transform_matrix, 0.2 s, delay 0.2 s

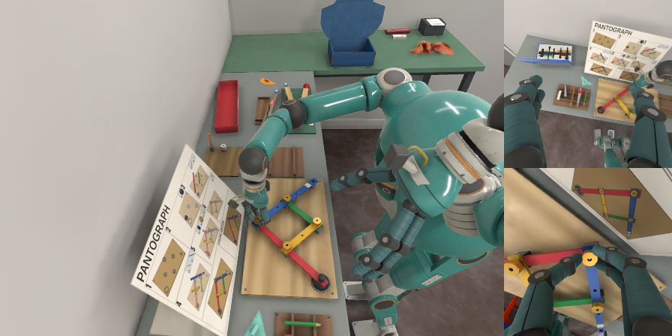R 523 65 55, -1 -1 -100, 56 -83 0, 15, tips 0 -16 146, 12 14 147, -12 16 147. L 378 376 434, 68 -2 -73, 3 -100 6, 126, tips 0 75 145, 12 -74 147, -12 -74 147. Base. Camera 505 652 809, 3 -73 -68, -100 2 -6
right matrix: 0.829 0.559 -0.006 0.523 0.559 -0.829 -0.006 0.065 -0.009 0.002 -1.000 0.055; gripper: 0.015; thumb: 0.000 -0.016 0.146; index: 0.012 0.014 0.147; middle: -0.012 0.016 0.147
left matrix: 0.734 0.034 0.678 0.378 0.064 -0.998 -0.020 0.376 0.676 0.058 -0.735 0.434; gripper: 0.126; thumb: 0.000 0.075 0.145; index: 0.012 -0.074 0.147; middle: -0.012 -0.074 0.147
base: 0.000 0.000 0.000

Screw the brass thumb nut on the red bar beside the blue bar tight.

right matrix: 0.928 0.372 -0.004 0.525 0.372 -0.928 -0.002 0.064 -0.005 0.000 -1.000 0.056; gripper: 0.000; thumb: 0.000 -0.009 0.143; index: 0.012 0.012 0.146; middle: -0.012 0.009 0.145
left matrix: 0.735 0.034 0.678 0.378 0.064 -0.998 -0.020 0.376 0.676 0.058 -0.735 0.435
